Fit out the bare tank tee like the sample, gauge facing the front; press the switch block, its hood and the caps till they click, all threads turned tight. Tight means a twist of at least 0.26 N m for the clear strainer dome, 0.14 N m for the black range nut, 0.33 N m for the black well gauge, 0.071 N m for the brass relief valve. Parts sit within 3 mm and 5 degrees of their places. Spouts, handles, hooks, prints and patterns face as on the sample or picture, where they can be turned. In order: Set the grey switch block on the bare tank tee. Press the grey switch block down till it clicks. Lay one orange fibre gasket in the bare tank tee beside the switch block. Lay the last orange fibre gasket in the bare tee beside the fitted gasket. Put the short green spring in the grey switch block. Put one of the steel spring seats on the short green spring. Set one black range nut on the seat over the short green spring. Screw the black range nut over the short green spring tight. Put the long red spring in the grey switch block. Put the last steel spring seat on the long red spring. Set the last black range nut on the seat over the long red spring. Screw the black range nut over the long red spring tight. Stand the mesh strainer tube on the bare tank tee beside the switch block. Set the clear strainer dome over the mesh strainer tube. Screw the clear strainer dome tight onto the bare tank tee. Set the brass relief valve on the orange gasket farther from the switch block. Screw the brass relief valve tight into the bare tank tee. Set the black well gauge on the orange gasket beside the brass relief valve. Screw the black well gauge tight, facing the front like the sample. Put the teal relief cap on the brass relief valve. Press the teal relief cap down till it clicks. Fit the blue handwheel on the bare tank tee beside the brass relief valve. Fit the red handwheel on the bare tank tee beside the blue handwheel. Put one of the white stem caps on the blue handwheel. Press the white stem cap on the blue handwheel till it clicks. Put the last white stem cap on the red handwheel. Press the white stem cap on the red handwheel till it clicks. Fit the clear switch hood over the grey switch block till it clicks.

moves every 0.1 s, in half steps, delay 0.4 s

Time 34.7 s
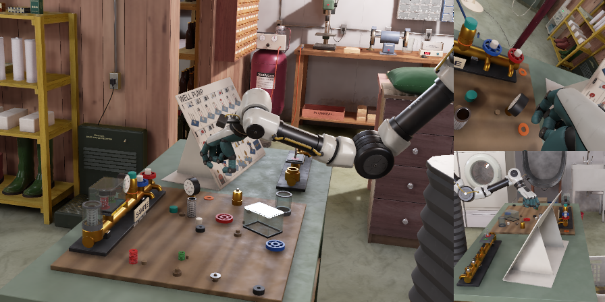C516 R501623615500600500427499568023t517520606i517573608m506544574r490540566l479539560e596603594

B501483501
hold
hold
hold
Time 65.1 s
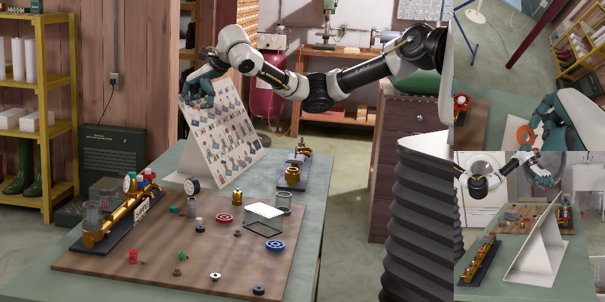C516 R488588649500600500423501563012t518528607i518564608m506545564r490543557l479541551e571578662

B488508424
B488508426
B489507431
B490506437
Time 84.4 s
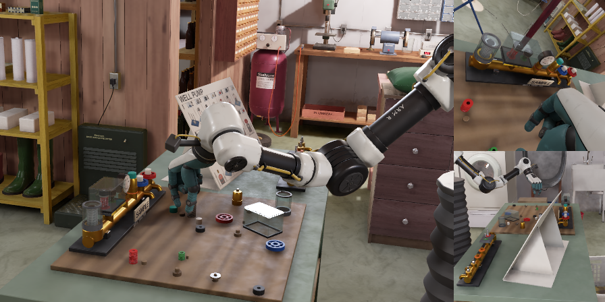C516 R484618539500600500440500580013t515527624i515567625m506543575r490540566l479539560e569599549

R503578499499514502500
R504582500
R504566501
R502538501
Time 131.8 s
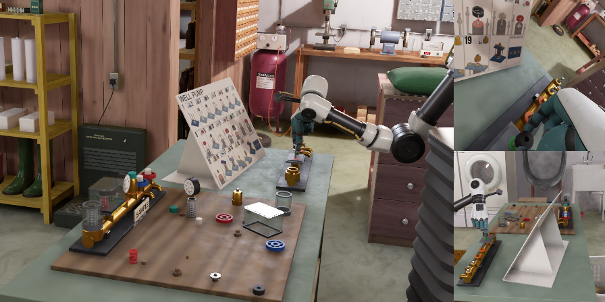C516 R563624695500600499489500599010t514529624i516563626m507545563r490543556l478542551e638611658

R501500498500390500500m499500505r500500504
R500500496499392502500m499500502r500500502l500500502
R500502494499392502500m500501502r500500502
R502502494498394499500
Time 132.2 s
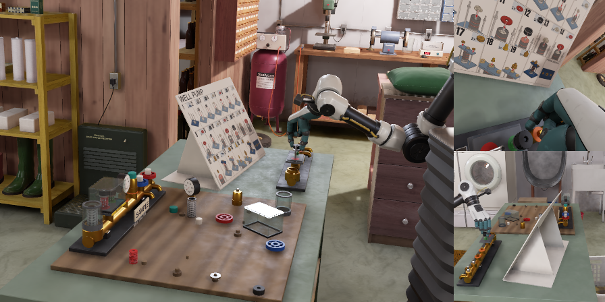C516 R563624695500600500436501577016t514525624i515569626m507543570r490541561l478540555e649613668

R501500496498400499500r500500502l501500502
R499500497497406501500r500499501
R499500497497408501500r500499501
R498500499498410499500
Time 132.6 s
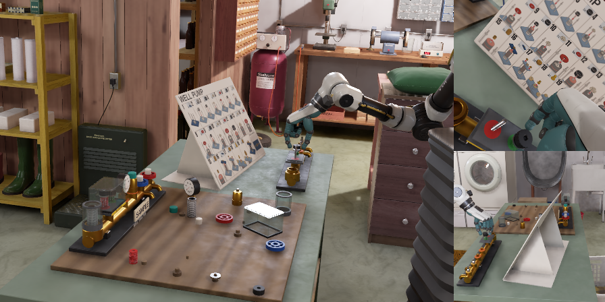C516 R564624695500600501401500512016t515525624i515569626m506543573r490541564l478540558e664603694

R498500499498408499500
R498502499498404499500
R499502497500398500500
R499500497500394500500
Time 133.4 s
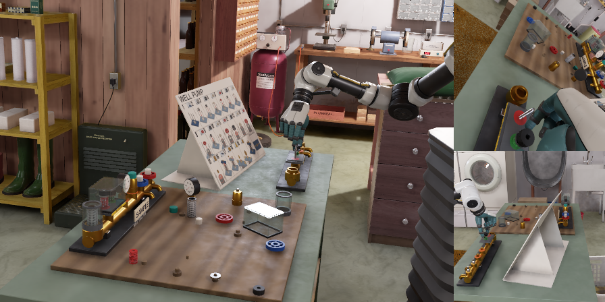C516 R564624695501600500458501409016t515525624i515569626m507544574r490540566l479540559e648589703

hold
hold
R501502498
Rt500504500i500493499
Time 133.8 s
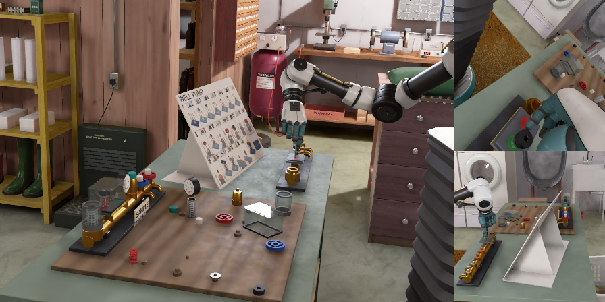C516 R563624694500600500503500400016t515525624i515569626m507544574r490540566l479540559e633589695

hold
Rt500504500
R503502497t500504500i500501500
R503502499500510500500i500501500
R503502499500548500500t500501500i500499500
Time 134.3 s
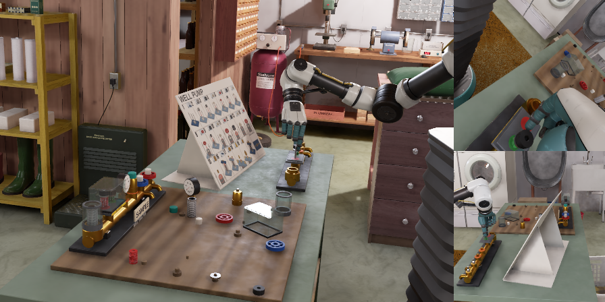C516 R563624695500600500503500400016t515526624i515569626m507544574r490540566l479540559e633589694

R503502499500586500500t501515495i502483495m500500498r500500498l500500499
R503500499500604500500t503529488i505470487m500500497r500500497l500500497
R503500497500606500500t506537482i508463481m500500497
R503500497500602500500t507535483m500500497r500500497
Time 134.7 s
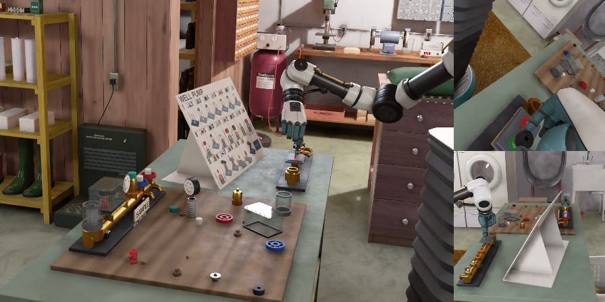C516 R563624695500600500500500400009t515530624i515565625m507544574r490540566l479540559e634589695

R502500494499598502500i506463480m500500497r500500497l501501498
R502500494499594502500t509534483m500500497l501501498
R503500493499592502500t510534483m500500497r500500497l500501498
R503500493500594500500i507464481m500500497l500500498
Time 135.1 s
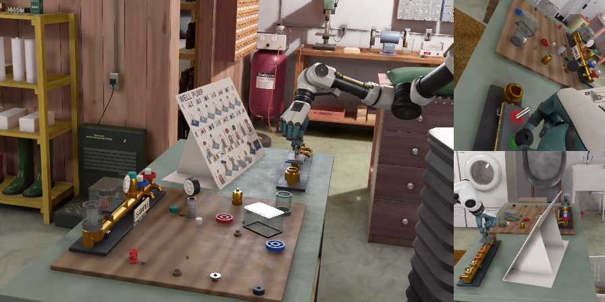C516 R563625695501600500448501415005t512533623i516563625m507544572r490540564l479540557e653588706

R502500494502600501500m500500497r500501497l500500498
R500500494502608501500
R500500494502614501500t510534483i507465481m500500497l500501498
R498500493500614500500r499501498
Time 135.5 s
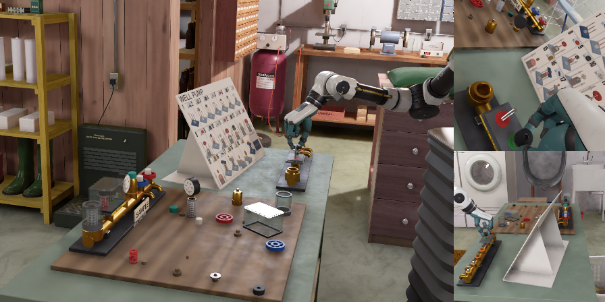C516 R563625695501600500406501466004t511534623i516562625m507544568r490540561l479541555e665590707

R498500493500614500500
R498500495500612500500
R496500494501612498500t510535482i507466482m500501499r500502499
R496500494501598498500
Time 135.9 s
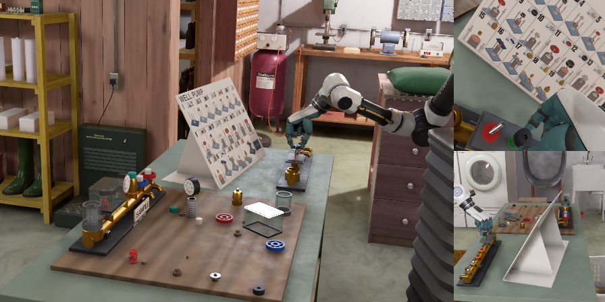C516 R564625695500600499410500544004t512534623i516561625m507544565r490541558l479541552e661608685

R495500496503560499500
hold
Rt512535482
R494500498500502500500
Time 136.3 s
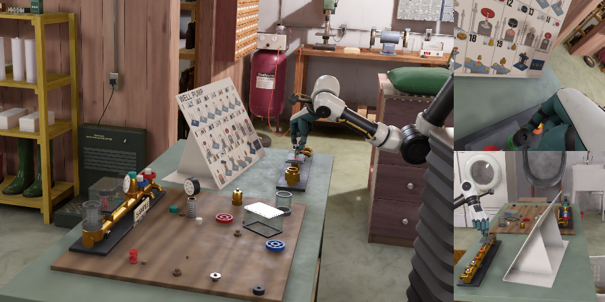C516 R564625695499600499467501594004t512534623i516561624m507544563r490542556l478542551e644613662

hold
R499502497500500500500
hold
hold
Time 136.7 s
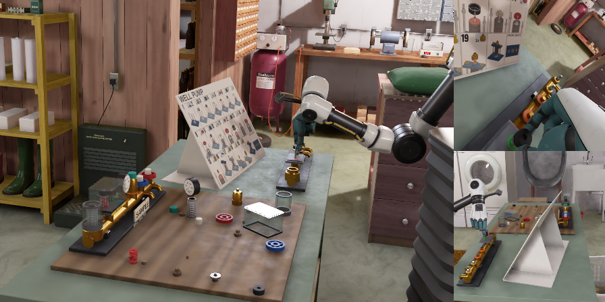C516 R564625695500600500493500600004t512534623i516561625m507545562r490543556l478542551e638611657

hold
hold
R492500499t503519493i503482493
R490500498499498502500t499500500i500500501
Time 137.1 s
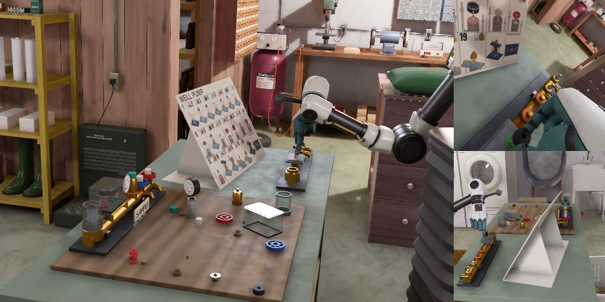C516 R565625695500600500493500600004t516534623i516561624m507545562r490543556l478542551e638612657

R490500498499492502500t500498500i500502500
R492500499499478502500t501497500i500504500
R494502498500446500500t501494499i500505499m500500502r500499502l500499502
R499502497500414500500t501495500i500506500m500497504r500496503l500498504
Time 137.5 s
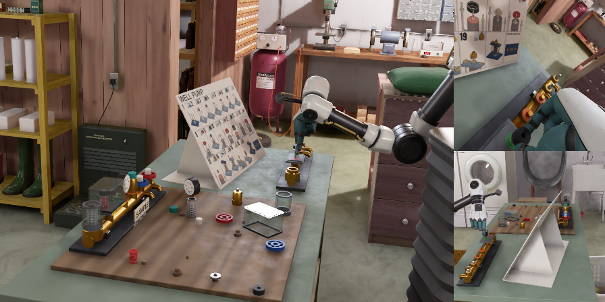C516 R565625695500600500493500600005t517533624i516561625m507545562r490543556l478542551e638612657

R503500499500396500500t500496500i500503500m499499508r500499505l500499503
R503498499500392500500t500499501m499498508r500499503l501498503
R501500496500390500500t499500500m500500506r500501505l501498503
R501502496499390502500m500500504
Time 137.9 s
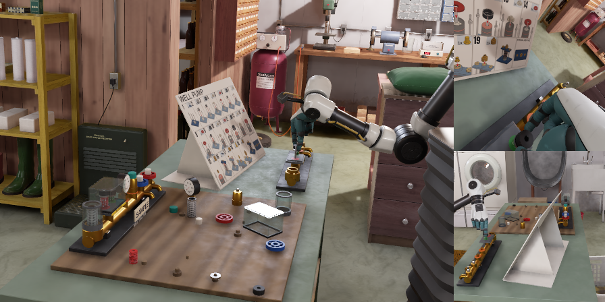C516 R564625695499600499483501598011t515529624i515565625m507545562r490543556l478542551e642612660

R500502496499390502500r500501503l500500502
R500500494498392499500r500500502
R500500494498396499500m500501501l500501501
R499500497498402499500l501500501
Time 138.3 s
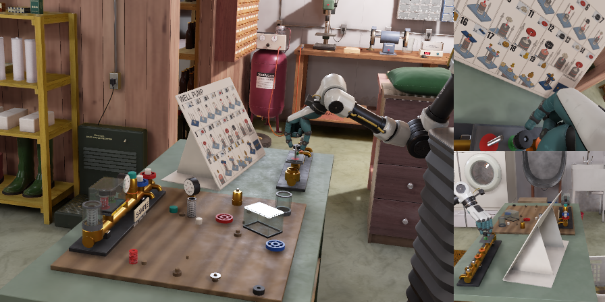C516 R563625695501600499423501564016t516525624i515569625m506543571r490541561l478539555e657611679

R498500499497406501500r500499501l501500501
R498500499497406501500
R498500499499404502500
R499500497500400500500
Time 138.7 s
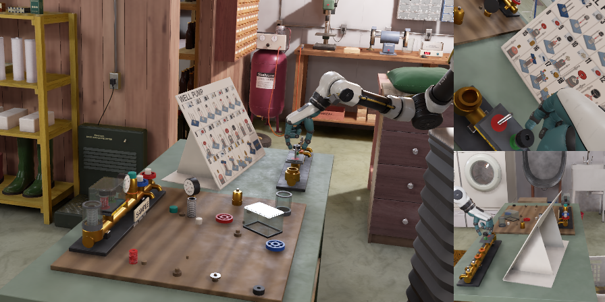C516 R564625695501600500400501494016t515525624i515569625m506543573r490541565l478538558e665594704

R499500497500396500500
R499500497500394500500t500500501
R501500498500406500500
R501500496501444498500i500500501
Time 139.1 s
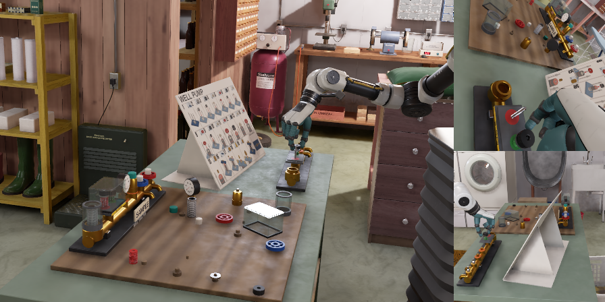C516 R564625695501600500431501428016t515525624i515569625m506544574r490540566l479539559e657588707

R503500497501480498500
hold
hold
hold
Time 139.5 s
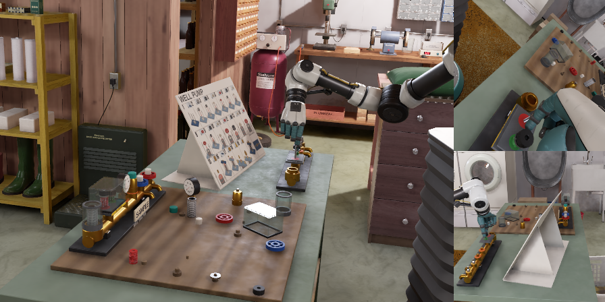C516 R563625695500600500493500400016t515525625i515568625m506544574r490540566l479539559e636590696

hold
Rt500506500i500494500
hold
Rt500506500i500493500
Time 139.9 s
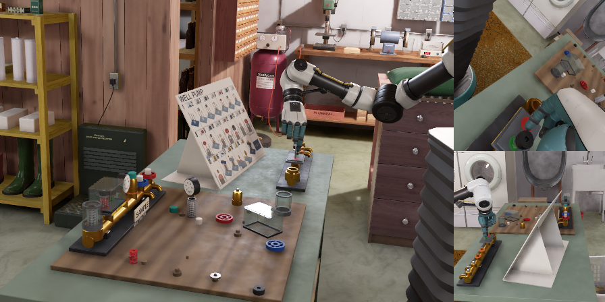C516 R564624695500600500502500400016t515525625i515568626m506544574r490540566l479539559e633589694

R501502498500508500500t500502499i500497499
R501502498502544501500t501516495i502483494m500500499r500500499l500501499
R502502501502582501500t503530488i505470487m500500497r500500497l500501498
R504500500500604500500t505540480i508462479l501500497
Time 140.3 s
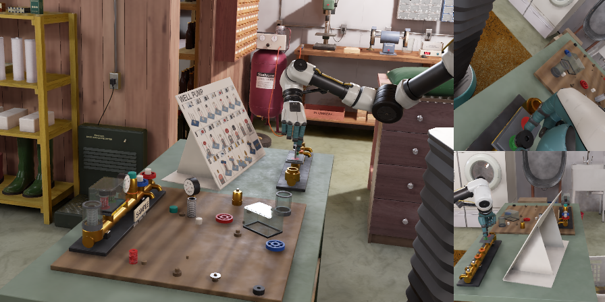C516 R563625694501600500502500400010t515529625i515565626m506544574r490540566l479539559e633589694

R503500499499606502500t506538481m500500497r500500497l501500497
R501500498499602502500m500500497r500500497
R501500498499598502500t510536482i507462479m500500497r500500497l500500498
R501500498499594502500m500500497r500500497l500500498
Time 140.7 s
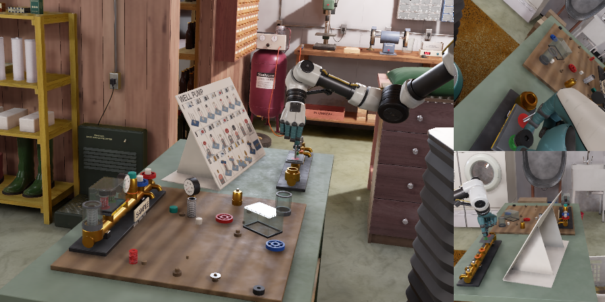C516 R563625695501600501474502403006t514531624i516562625m506544573r490540565l479539558e642590699

R499500497502594501500
R499500497502598501500t510536482m500500497r500501497l500501498
R499500497502604501500
R501500498502610501500
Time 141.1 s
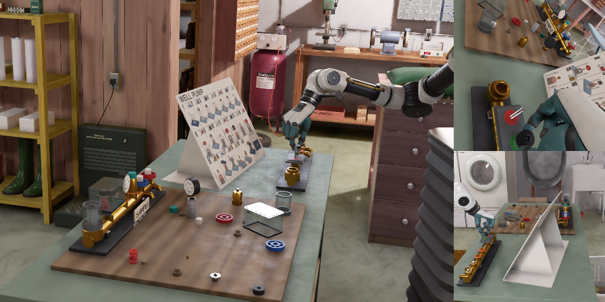C516 R564625695501600500418501443005t511533623i516562625m506544569r490540561l479539555e661588708

R501500498502612501500t510537481m500500497r499501499l500501499
R501500498500614500500
R499500497501612498500
R499500497501612498500m500501499r500501499l500501499
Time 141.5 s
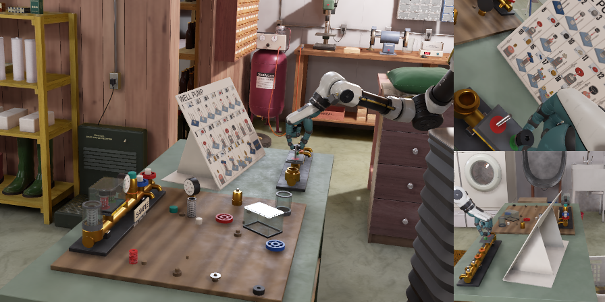C516 R563625695501600499400501507005t512533624i516562625m507544566r491541558l479540552e665599699

R499500497501610498500
R499500497503598499500
R499500497503562499500
hold
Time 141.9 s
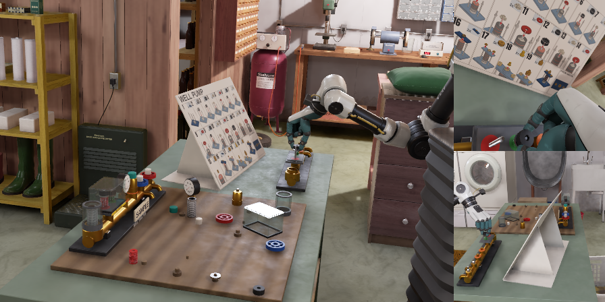C516 R564625695499600498434501575005t514532624i516561625m507544563r490542557l478541552e653613671

hold
Rt509534485i507466483
R499500497499498497500t504516495i502484494
R499500497501490498500t499500500i500501500
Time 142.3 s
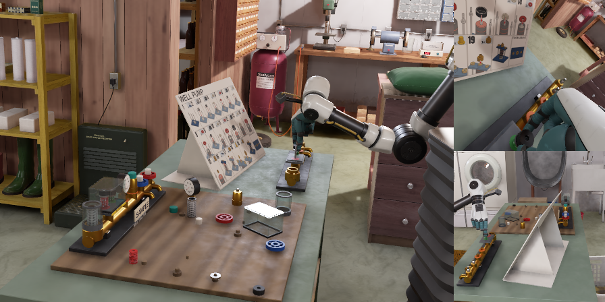C516 R563625694499600499491500600006t513532624i516561625m507545562r490542556l478542551e639612658

R499500497501478498500t499498500i500503500
R501500498500446500500t500496500i500504500
R503502499500414500500t501494500i500506500m500500502r500498502l500499501
R503502499500396500500t502494500m500499507r500498506l501498505
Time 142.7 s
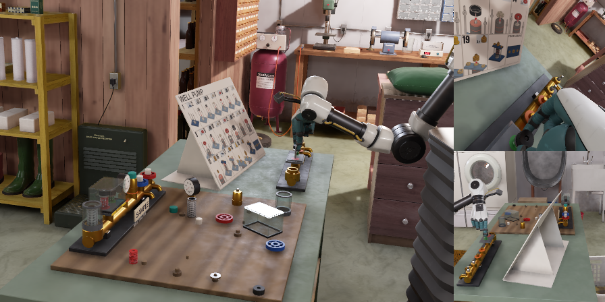C516 R564625695499600500493500600006t514532624i515561625m507545562r490542556l478542551e638611657

R503500499500392500500t502497500i500502500m500499508l500499504
R501500498500392500500t501500500m500499508l501498504
R501500496499390502500m500500502r500500502l501498503
R502502494497390501500i500499500m499500502r500500502l501499503
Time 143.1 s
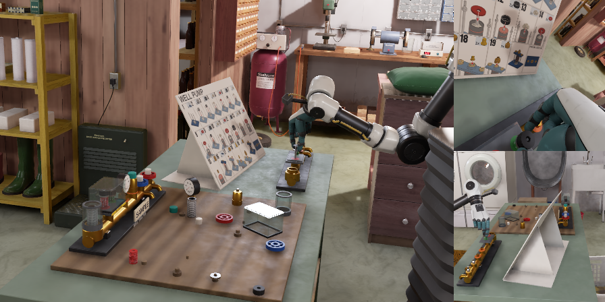C516 R563625694500600499468501595012t513528624i515566625m507545563r490542556l478542551e645613663

R502502494498390499500m499500502r500500502
R500500496498396499500r500500502
R499500497497402501500m500500502r500500502l500500502
R499500497497406501500
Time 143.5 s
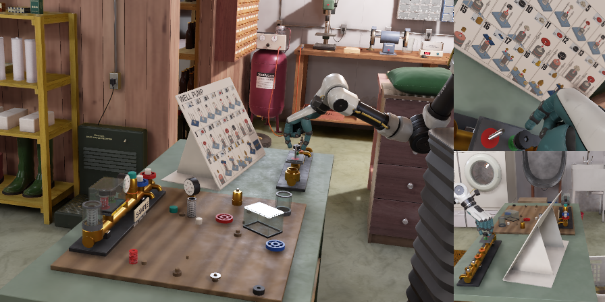C516 R563625695501600501408500540017t515525624i515569626m507544572r490540562l479539556e660608686

R498502499498408499500r500500501
R498500499500404500500
R499500497499400502500
R499500497499396502500
